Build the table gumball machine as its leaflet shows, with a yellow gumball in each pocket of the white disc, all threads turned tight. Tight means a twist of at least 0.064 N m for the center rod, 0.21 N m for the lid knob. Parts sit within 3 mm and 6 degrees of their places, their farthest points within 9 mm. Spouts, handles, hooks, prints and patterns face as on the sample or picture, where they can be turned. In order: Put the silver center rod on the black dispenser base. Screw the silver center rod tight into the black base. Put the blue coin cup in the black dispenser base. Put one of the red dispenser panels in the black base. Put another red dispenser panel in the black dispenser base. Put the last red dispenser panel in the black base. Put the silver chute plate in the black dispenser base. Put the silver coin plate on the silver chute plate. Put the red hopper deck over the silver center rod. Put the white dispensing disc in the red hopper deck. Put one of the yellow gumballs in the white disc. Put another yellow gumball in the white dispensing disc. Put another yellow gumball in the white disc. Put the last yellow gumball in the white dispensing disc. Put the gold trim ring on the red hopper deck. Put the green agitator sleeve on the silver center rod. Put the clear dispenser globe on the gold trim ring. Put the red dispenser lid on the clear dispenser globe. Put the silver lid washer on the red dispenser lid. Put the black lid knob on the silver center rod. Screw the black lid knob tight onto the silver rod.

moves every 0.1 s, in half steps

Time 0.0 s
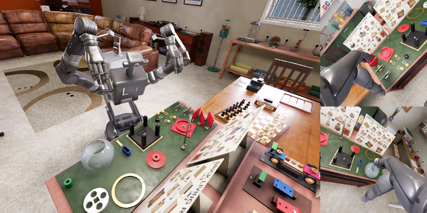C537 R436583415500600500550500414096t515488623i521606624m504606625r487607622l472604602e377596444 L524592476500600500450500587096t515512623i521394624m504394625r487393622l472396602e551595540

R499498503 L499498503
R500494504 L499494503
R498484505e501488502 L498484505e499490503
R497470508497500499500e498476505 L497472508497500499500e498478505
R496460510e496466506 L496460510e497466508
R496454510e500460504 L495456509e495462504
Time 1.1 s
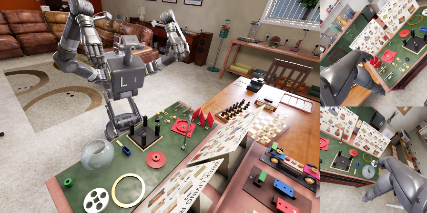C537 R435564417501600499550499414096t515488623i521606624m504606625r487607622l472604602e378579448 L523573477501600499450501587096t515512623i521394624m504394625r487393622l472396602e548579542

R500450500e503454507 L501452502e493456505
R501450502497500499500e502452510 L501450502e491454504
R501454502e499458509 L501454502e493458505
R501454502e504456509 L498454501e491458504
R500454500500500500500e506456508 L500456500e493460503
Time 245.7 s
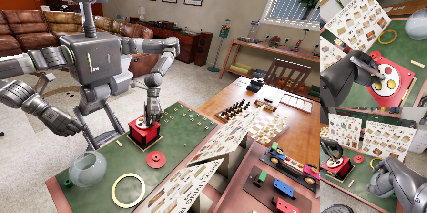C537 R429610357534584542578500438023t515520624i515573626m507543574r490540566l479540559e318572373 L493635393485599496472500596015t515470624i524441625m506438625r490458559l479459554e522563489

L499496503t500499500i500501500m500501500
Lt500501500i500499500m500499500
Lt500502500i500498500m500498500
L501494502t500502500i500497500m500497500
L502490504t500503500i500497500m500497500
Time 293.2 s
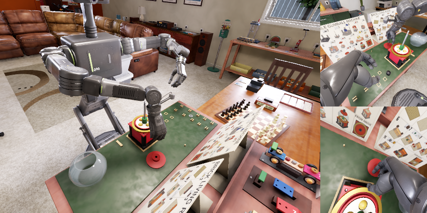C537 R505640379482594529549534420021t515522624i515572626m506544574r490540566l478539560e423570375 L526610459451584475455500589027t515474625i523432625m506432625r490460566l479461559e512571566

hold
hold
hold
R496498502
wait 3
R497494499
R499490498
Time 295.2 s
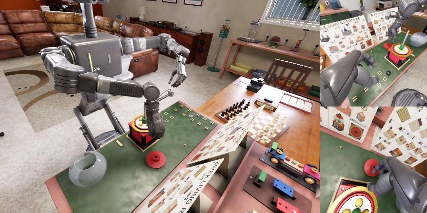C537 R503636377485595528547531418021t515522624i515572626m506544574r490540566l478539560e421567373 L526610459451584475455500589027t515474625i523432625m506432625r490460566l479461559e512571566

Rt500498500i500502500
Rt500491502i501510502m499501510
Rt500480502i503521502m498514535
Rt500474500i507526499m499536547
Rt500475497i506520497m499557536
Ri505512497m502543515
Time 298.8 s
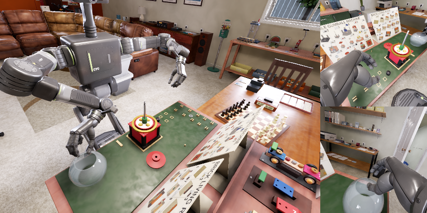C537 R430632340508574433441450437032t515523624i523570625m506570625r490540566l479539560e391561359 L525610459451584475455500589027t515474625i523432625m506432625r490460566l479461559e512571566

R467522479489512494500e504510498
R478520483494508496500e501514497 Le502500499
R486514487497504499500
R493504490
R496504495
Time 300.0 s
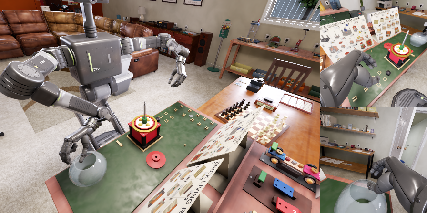C537 R425637335505570429435448444026t515527624i523567625m506567625r490540566l479539560e391564358 L526610459451584475455500589027t515474625i523432625m506432625r490460566l479461559e512571566

R489522479t500505500i500496500m500496500
R487526475t500504500i500496500m500496500
R487526475t500504500m500496500
R490520481t500504500i500496500m500496500
R493512488t500504500i500496500m500496500
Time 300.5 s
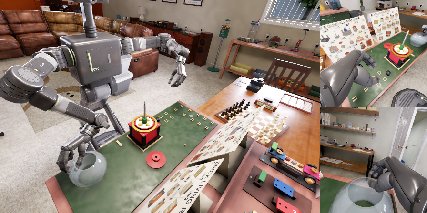C537 R423643330505570429435448444013t515533624i523562625m506561625r490540566l479539560e389567358 L525610459451584475455500589027t515474625i523432625m506432625r490460566l479461559e512571566

R495506493t500504500i500496500m500496500
Rt500504500i500496500m500496500
Rt500504500i500496500m500496500
Rt500505500i500496500m500496500
Rt500500499i500496500m500495500
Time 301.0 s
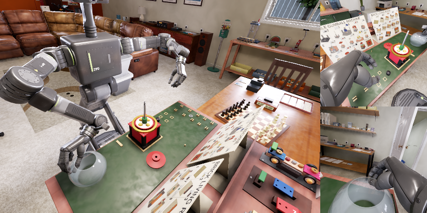C537 R423643329505570429435448444003t515537625i524556625m506555625r490540566l479539560e389567358 L526610459451584475455500589027t515474625i523432625m506432625r490460566l479461559e512571566

Rt500499499i500496500m500495500
Rt500499500i500495500m500501500
Rt501510498i499498499m500497498r500500499l500500499
Rt502519494i498495497m500493496r500500497l500500497
Rt502524490i498493495m499489494l501500497
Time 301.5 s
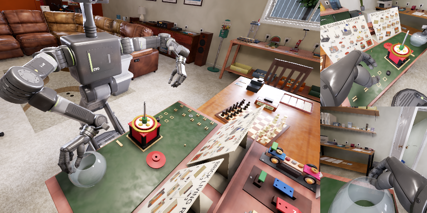C537 R423643329505570429435448444000t515539624i523552625m506554625r490540565l478539559e389567358 L526610459451584475455500589027t515474625i523432625m506432625r490460566l479461559e512571566

Rt503521491i498492496r500500497
R500498500m499488494r500500497l501501498
Rl501500498
Rr500500497l500500498
Rl500500498
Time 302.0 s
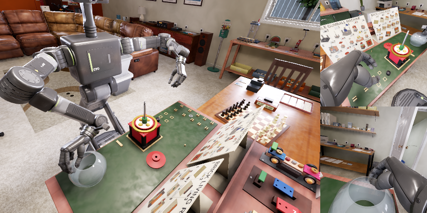C537 R423644329505570429435448444000t515540624i522551624m507554625r491540560l479540555e389568358 L526610459451584475455500589027t515474625i523432625m506432625r490460566l479461559e512571566

Rr500500497l500500498
hold
R498494501r499501498l500501498
R498490501
R498484501
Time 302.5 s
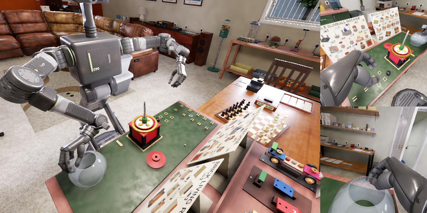C537 R423643329505570429435448444000t515540624i522551624m507554625r490541557l479541552e389567358 L526610459451584475455500589027t515474625i523432625m506432625r490460566l479461559e512571566

R498476501i499493497r500501499l500501499
R502466506
R509452511500496500500
R520440522500492500500m498488493r500501499
R530432531499490498500
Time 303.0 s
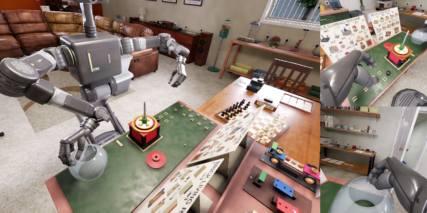C537 R426632332508570429437448442000t515540624i523551624m507554625r490542556l478542551e388561358 L525610459451584475455500589027t515474625i523432625m506432625r490460566l479461559e512571566

R541426541501486497500
R553420549502484499500
R558416556500480500500
R562416559500480500500
R562416560500480500500e530440531
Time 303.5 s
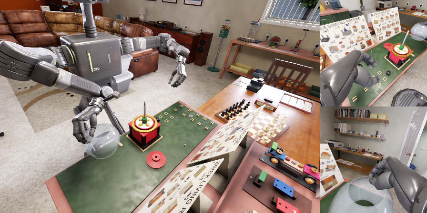C537 R438615343517570431446448434000t515540624i523551624m507554625r490542556l478542551e392549362 L526610459451584475455500589027t515474625i523432625m506432625r490460566l479461559e512571566

R562416560500480500500e533434538
R561418563500480500500e535422548
R561418563502478499500e535412561
R561418563501478497500t503521491i499494498e529412568
R561418563499480498500e520432557
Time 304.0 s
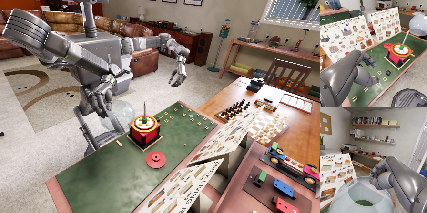C537 R456593361530570435459448425000t515540624i523551624m507553625r490542556l478542551e400530375 L526610459451584475455500589027t515474625i523432625m506432625r490460566l479461559e512571566

R561418563500480500500e512458538
R561416561502480499500
R557424558502480499500
R558438556500478500500
R554466551500478500500
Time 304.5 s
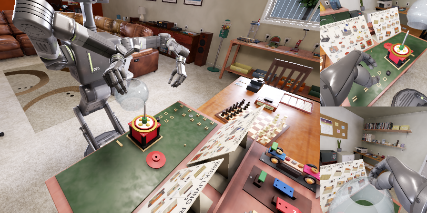C537 R470577374539570441471448419000t515540624i523551624m507553625r490542556l478542551e402521384 L525610459451584475455500589027t515474625i523432625m506432625r490460566l479461559e512571566

R550494542499478498500
R544530531501480497500 L497498499
R540564522502480499500
R534588514502480499500
R530602509500480500500
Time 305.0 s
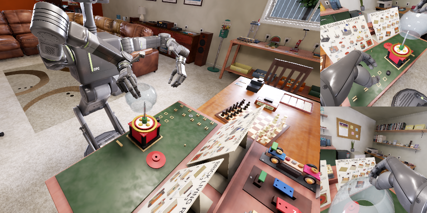C537 R482586383549570448486448416000t515540624i523551624m507554625r490542556l478542551e412525386 L525610459451584475455500589027t515474625i523432625m506432625r490460566l479461559e512571566

R525602509500482500500
R520596507500484500500
R513578505502488499500
R508562503502492499500
R503542503
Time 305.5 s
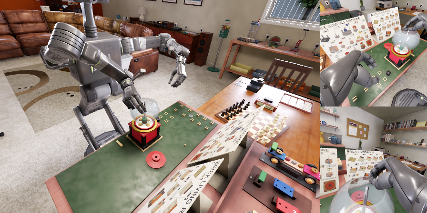C537 R488609384555570455496448415000t515540624i523551624m507553625r490542556l478542551e422538385 L526610459451584475455500589027t515474625i523432625m506432625r490460566l479461559e512571566

R500524500
R498510501
R496502500
hold
hold
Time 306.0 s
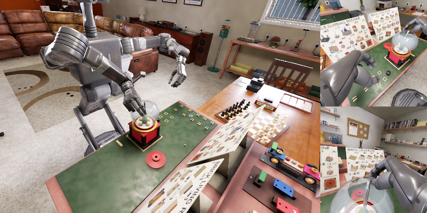C537 R488612385555570455496448415000t515540624i523551624m507553625r490542556l478542551e424541385 L526610459451584475455500589027t515474625i523432625m506432625r490460566l479461559e512571566

hold
hold
hold
R497500497502500499500
R495502493
R494504492504500500500
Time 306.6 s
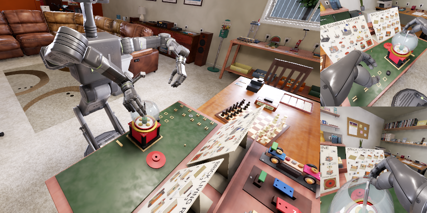C537 R488612384555570455496449414000t515540624i523551624m507553625r490542556l478542551e423541384 L526610459451584475455500589027t515474625i523432625m506432625r490460566l479461559e512571566

R495504493
R496504495504500500500
R496504495504500500500
R496504495
R497506497
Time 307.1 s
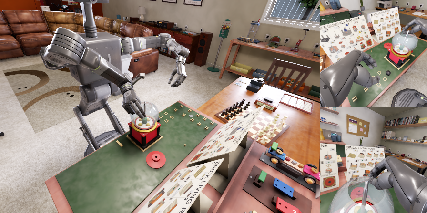C537 R487614383555572457496451413000t515540624i523551624m507553625r490542556l478542551e422542383 L526610459451584475455500589027t515474625i523432625m506432625r490460566l479461559e512571566

R496504502
R498502505500500500500i499495498
R497500508496500500500
R499502507494500500500
R498504505
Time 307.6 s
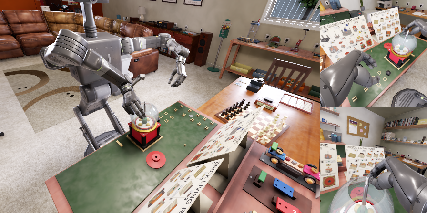C537 R487615383555571456496450414000t515540624i523551624m507553625r490542556l478542551e424543384 L526610459451584475455500589027t515474625i523432625m506432625r490460566l479461559e512571566

R497508503498500501500
R496510502498500501500
R496508502
R496504502
hold
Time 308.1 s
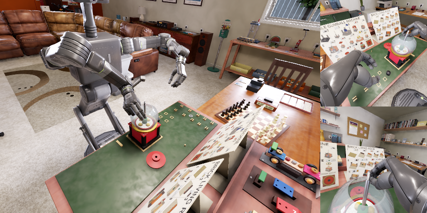C537 R487618384554570454496448415000t515541624i523551624m507554625r490542556l478542551e426545385 L526610459451584475455500589027t515474625i523432625m506432625r490460566l479461559e512571566

hold
hold
R498500501499500498500t503516493i499496498m499490495
Rt501506498i500499499m499497498
Rt500499500i500501500m500501500
Rt500499500i500501500m500501500
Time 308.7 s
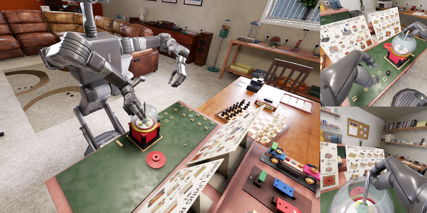C537 R487618384555570454496447415000t515539624i523553625m507555625r490542556l478542551e426545385 L525610459451584475455500589027t515474625i523432625m506432625r490460566l479461559e512571566

Rt500498500i500502500m500501500
Rt500498500i500502500m500502500
Rt500494500i500507500m500506500r500499501l500499501
Rt500492500i500509501m500509500r500497503
Rm500507500r500498506l501498505
Rm500503500l501499504
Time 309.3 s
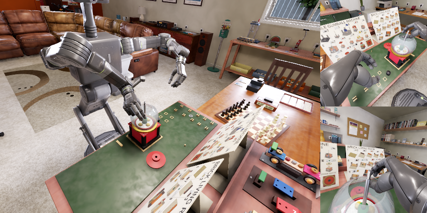C537 R487618384555570454496447415018t515531624i523563625m507565625r490540560l479540554e426545385 L526610459451584475455500589027t515474625i523432625m506432625r490460566l479461559e512571566

Ri500502500l501498503
R497498499r500500502l500499504
Rr500500502l500500504
R496494502r500500502
R493490505r500500502
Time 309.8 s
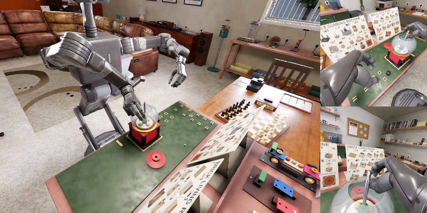C537 R487618385555570454496447415019t515530624i523564625m507565625r490540564l479539559e426545385 L526610459451584475455500589027t515474625i523432625m506432625r490460566l479461559e512571566

R492484512r500500502
R490480517
R488474523
R487470525
R488468523
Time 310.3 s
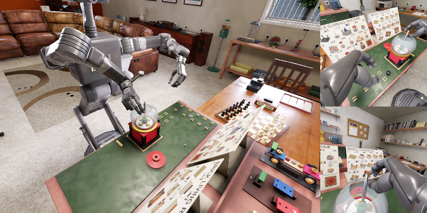C537 R485612390555570454496447415019t515530624i523564625m507565625r490540566l479539560e426542387 L526610459451584475455500589027t515474625i523432625m506432625r490460566l479461559e512571566

R490464517
R491460510
R495460504
R496468502
R498478501
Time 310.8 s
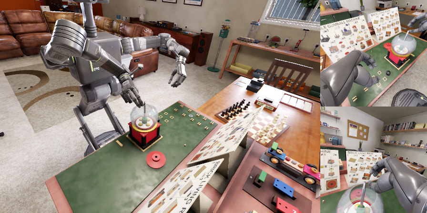C537 R484604392555570454496447415019t515530624i523564625m507565625r490540566l479539560e423536387 L525610459451584475455500589027t515474625i523432625m506432625r490460566l479461559e512571566

R498488501
hold
hold
R497498493501498502500t500496500i500504500m500503500
R496498484503498503500t500490500i500509500m500509500
R495500467507496506500t500485500i500514500m500514500
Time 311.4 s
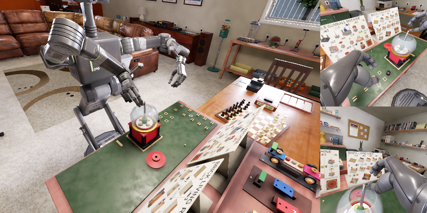C537 R484603391555571455497448415024t515528624i523566625m507566625r490540566l479539560e421535386 L526610459451584475455500589027t515474625i523432625m506432625r490460566l479461559e512571566

R492504451511492511500t500483500i500516500m500517500
R493512431514490513500t500487500i500512500e431508440
R494524420519488518500e420522429
R503540414522486521500
R513552417523482523500
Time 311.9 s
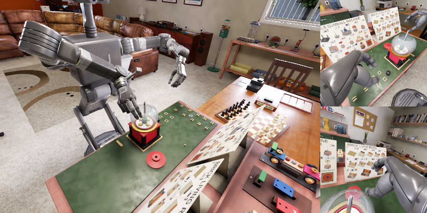C537 R483608375548583469511460409062t515508624i523585625m507585625r490540566l479539560e405537373 L525610459451584475455500589027t515474625i523432625m506432625r490460566l479461559e512571566

R524568427525482524500
R534580442525482524500e487552469
R545590457525482524500e509570475
R552594465525484522500
R558596473525484522500
